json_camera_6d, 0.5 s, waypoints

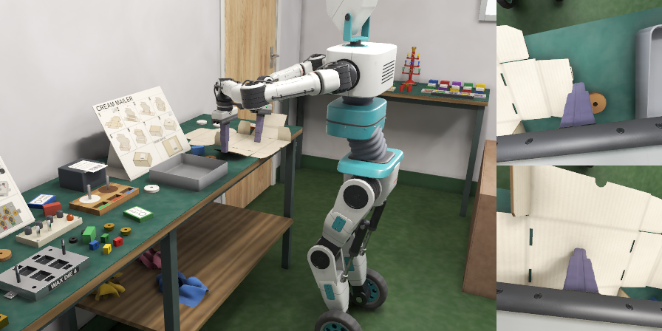R 42 -117 2299, -13 99 12, -44 5 -90, 0. L -96 -66 2058, -2 94 33, -47 28 -84, 0. Base. Camera 696, 1 -94 -34
{"right": {"position": [0.042, -0.117, 2.299], "rotation": [0.890, 0.164, -0.426, -0.439, 0.051, -0.897], "gripper": 0.000}, "left": {"position": [-0.096, -0.066, 2.058], "rotation": [0.884, 0.171, -0.436, -0.468, 0.281, -0.838], "gripper": 0.000}, "base": [0.000, 0.000, 0.000]}

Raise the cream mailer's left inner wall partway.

{"right": {"position": [0.043, -0.110, 2.302], "rotation": [0.890, 0.162, -0.426, -0.439, 0.051, -0.897], "gripper": 0.000}, "left": {"position": [-0.103, -0.053, 2.052], "rotation": [0.882, 0.171, -0.439, -0.471, 0.291, -0.833], "gripper": 0.000}, "base": [0.000, 0.000, 0.000]}
